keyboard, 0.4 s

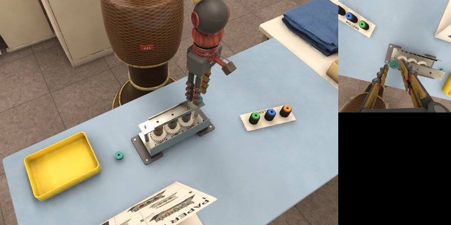R 89 654 524, -1 100 -1, -66 -1 -75, 39. Base. Camera 817, 0 82 57, 100 0 0

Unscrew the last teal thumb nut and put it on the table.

> d2 f16 w1 e2 x20
